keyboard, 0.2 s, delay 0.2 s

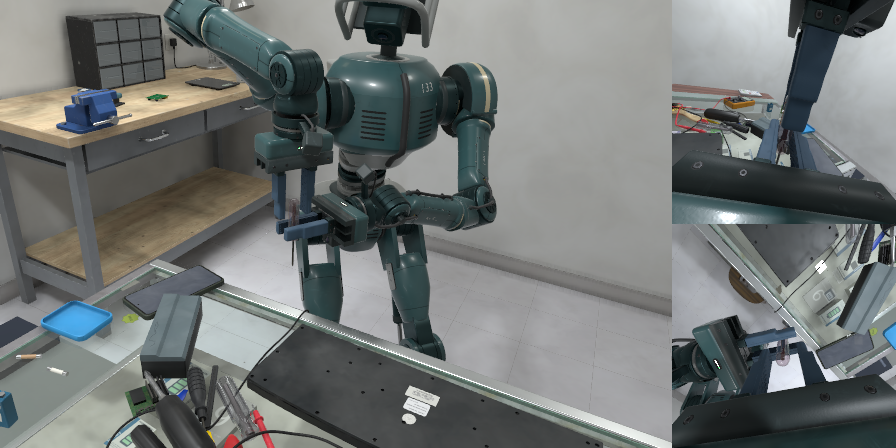R -49 343 757, -1 100 1, -84 0 -55, 36. L -56 380 751, -83 0 -55, -55 -1 83, 16. Camera 530, 2 44 90, 100 -6 0

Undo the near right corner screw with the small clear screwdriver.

R> d1 f5 L> x16
